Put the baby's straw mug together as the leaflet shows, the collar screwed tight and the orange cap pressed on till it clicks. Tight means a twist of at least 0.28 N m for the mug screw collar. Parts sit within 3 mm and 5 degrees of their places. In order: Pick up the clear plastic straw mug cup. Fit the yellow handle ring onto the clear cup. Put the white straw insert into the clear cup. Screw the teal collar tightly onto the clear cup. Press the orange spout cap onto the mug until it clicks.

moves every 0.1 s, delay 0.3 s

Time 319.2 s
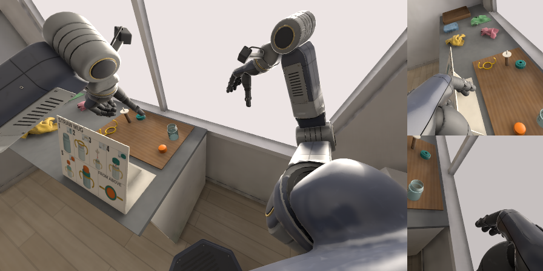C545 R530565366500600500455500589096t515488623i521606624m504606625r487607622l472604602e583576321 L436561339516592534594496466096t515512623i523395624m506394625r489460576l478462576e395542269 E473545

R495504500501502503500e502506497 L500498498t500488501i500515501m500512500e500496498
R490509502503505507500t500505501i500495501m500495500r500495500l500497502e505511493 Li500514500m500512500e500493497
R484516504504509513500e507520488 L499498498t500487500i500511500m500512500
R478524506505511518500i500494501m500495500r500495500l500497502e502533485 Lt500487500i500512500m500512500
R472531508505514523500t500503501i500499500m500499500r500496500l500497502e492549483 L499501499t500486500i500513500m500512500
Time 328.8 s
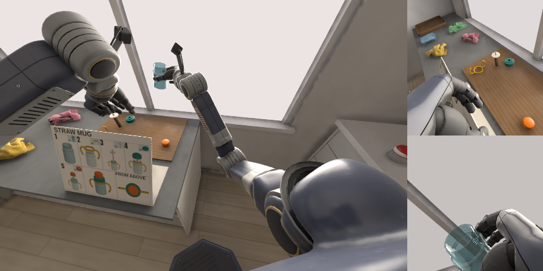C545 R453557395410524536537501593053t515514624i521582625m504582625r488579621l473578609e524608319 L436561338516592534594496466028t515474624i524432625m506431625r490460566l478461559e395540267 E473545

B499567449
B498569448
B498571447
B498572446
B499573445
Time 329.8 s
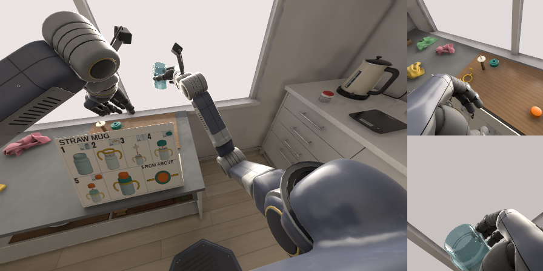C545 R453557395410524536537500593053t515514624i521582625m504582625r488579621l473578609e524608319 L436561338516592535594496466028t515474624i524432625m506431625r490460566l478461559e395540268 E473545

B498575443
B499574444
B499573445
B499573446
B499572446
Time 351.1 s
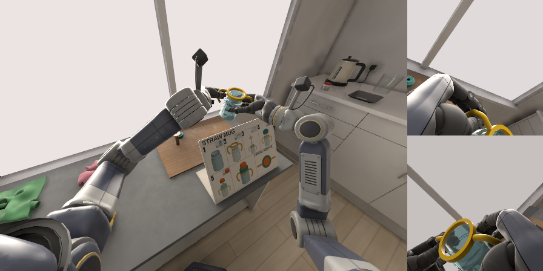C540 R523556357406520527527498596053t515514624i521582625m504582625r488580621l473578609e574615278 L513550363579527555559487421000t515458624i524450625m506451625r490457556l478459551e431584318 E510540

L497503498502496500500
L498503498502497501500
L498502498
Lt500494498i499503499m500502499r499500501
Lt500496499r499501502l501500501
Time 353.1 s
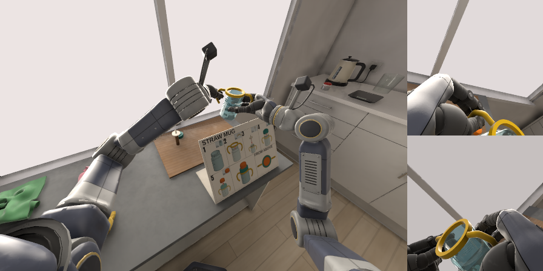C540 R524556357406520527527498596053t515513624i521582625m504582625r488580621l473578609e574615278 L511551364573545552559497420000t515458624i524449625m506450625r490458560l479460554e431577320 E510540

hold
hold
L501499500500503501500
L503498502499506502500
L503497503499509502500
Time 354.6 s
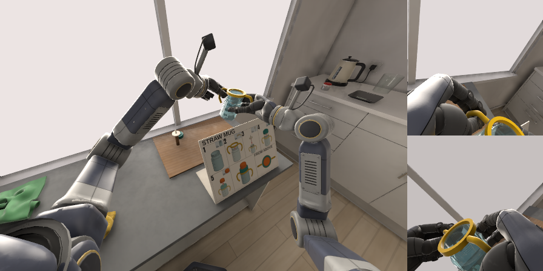C540 R523556357406520527527498596053t515513624i521582625m504582625r488580621l473578609e574615278 L516551367580556523529499404000t515458624i524449625m506450625r490458560l479460554e427576319 E510540

Lt501492498r500499498l500499498
Lt500495499i499503499m500502499r500499497
Lt500497499i499502499m500501499r500500499l501500500
Lr500501502l501501502
Lr500501504l500501503
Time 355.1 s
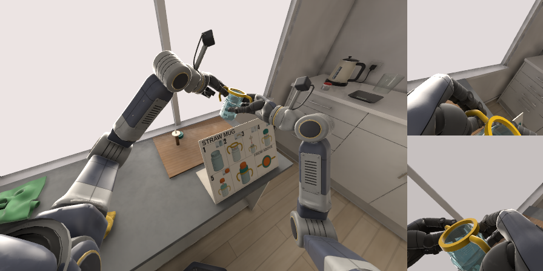C540 R523556357406520527527498596053t515513624i521582625m504582625r488580621l473578609e574615278 L518550367580558515519499402000t515457624i524449626m506450625r490458558l478459553e427576319 E510540

Lr500501503
Lt500496498l500500501
L498499497501497498500
L496498495502494496500
L495498494503491495500r500500499
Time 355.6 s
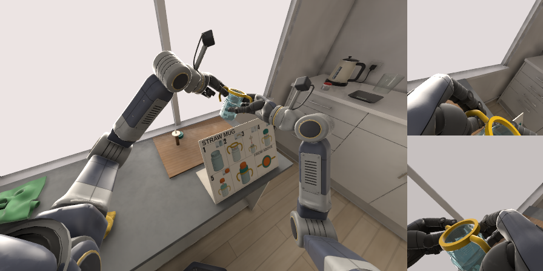C540 R523556357406520527527498596053t515513624i521582625m504582625r488580621l473578609e574615278 L518550367580558515520499402000t515458624i524449625m506450625r490459561l478460555e427576319 E510540

L494497493504490494500e498505498
L494497493504489493500e497506498
L494498493504489493500
L494498493504489493500t500495499i500503499m500502499
L494497493504489494500m500503499l500500499
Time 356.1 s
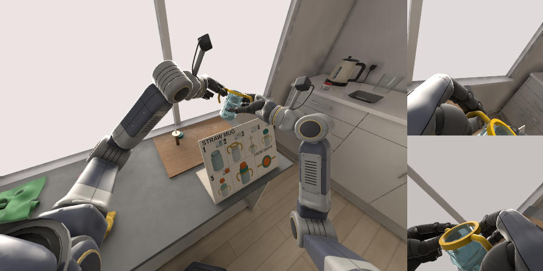C540 R523556357406520527527498596053t515513624i521582625m504582625r488580621l473578609e574615278 L515549366582550530533501406000t515458624i523449625m506450625r490459561l478460555e426578318 E510540

L495497494503490494500
L496498495503492495500
L497499496502495497500l501500500
hold
hold
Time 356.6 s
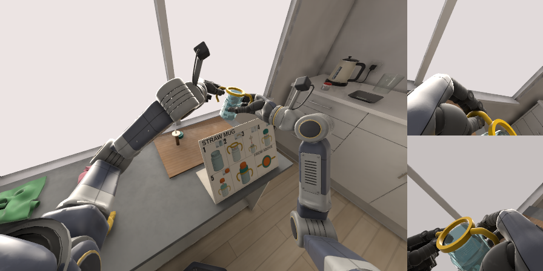C540 R523556357406520527527498596053t515513624i521582625m504582625r488580621l473578609e574615278 L512547364579537549552502414000t515458624i524450625m507450625r490459560l478460554e428581318 E510540

Lt500496499m500502500
Lt500498500i500501500m500501500
L500499499t500501500i500499500m500499500
Lt500502500i500498500m500498500
Lt500503500i500497500m500496500
Lt499508500i501492500m500491500r500500502l500500501
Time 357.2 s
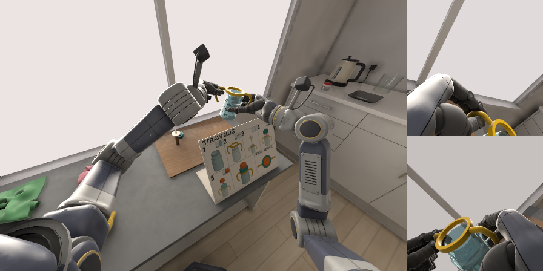C540 R524556357406520527527498596053t515513624i521582625m504582625r488580621l473578609e574615278 L511547363578535551554502416000t516459625i525449626m507450626r490459560l479460555e428582318 E510540

Lt499510500i500488500m500487500r500501503l500500502
hold
Lt500505500i499494500r500501503l500500502
hold
Lr500500502l500500502
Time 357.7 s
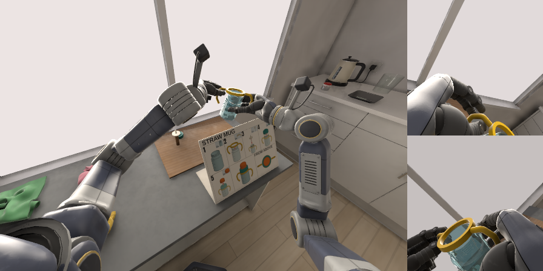C540 R523556357406520527527498596053t515513624i521582625m504582625r488580621l473578609e574615278 L511547363578535551554502416013t515467625i525439625m507439625r490460562l479460556e428582318 E510540

hold
hold
L500500499r500500501l500501501
L499500500
hold
hold
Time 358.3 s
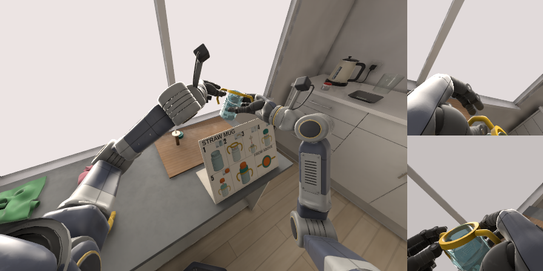C540 R523556357406520527527498596053t515513624i521582625m504582625r488580621l473578609e574615278 L511547363578535551554502416020t515470625i524436625m507435625r490460565l478460558e428582318 E510540

L499500499500501499500
L498501499501503497500
L496502499502507494500e485517490
L494503498503512491500
L492503498504514488500
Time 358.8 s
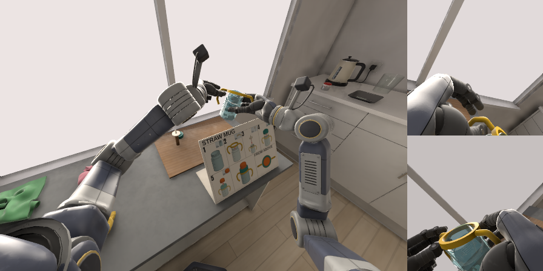C540 R523556357406520527527498596053t515513624i521582625m504582625r488580621l473578609e574615278 L511548364579535551554502416020t515470625i524436625m507435625r490460566l478461559e428583318 E510540

L492503498504514488500
L494502498504512489500
L496502497503510491500
L498501498502506495500
L499500499501502498500
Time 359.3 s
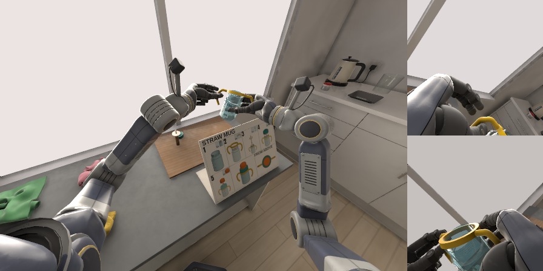C540 R524557357406520527527498596053t515513624i521582625m504582625r488580621l473578609e575615278 L509549363592518534535499406020t515470625i524436625m507435625r490460566l478461559e419597309 E510540

hold
hold
L500500498496501501500e496492503
L501500498492502501500
L501501498488502501500
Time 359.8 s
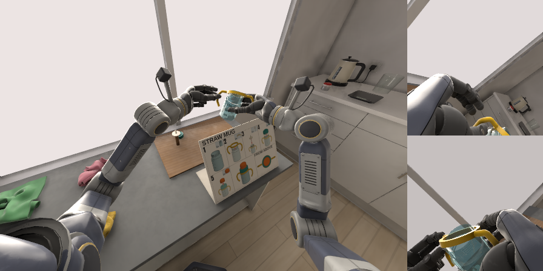C540 R524557357406520527527498596053t515513624i521582625m504582625r488580621l473578609e574615278 L508549362596508526526499403020t515470625i524436625m507435625r490460566l478461559e417604303 E510540

L501501498485502502500
L501501497485502502500
L502501497485503502500e499481510
L502502497484503502500
L501501497485503502500
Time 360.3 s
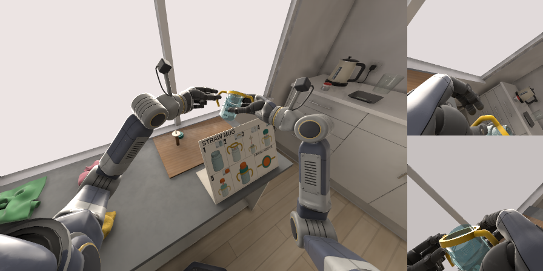C540 R524557357406520527527498596053t515513624i521582625m504582625r488580621l473578609e574615278 L508550362597514521523483404020t515470625i524436625m507435625r490460566l478461559e416597307 E510540

L501501498487502502500
L501501498490502502500
L501500498495501501500
hold
hold
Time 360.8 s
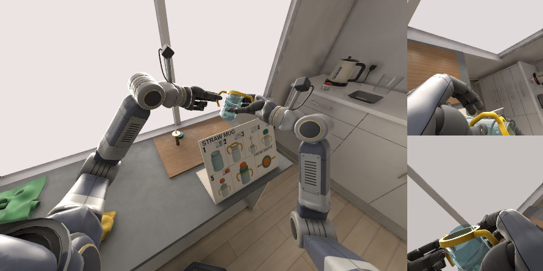C540 R524557357406520527527498596053t515513624i521582625m504582625r488580621l473578609e574615278 L509552361597522511520457412020t515470625i524436625m507435625r490460566l478461559e417588312 E510540

L499499499t500494500i500504500m500505500
L499499500i500505500
Lt500494500i500505500m500505500
L500500499t500494500i500506500m499506500
Lt500494500i500506500m500506500
Lt500494500i500506500m500506500
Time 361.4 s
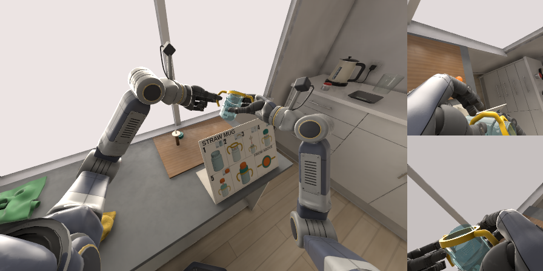C540 R524557357406520527527498596053t515513624i521582625m504582625r488580621l473578609e574615278 L509552361597523509519454414013t515467625i524439626m507439626r490460566l478461559e418587313 E510540

Lt500496498i499502499m500501499
Lt501491496i499503498m499503497r500499498l501500499
Lt501488495i498504498m499504497r500500497l501500497
hold
L500499499501501500500t501490497r500500497
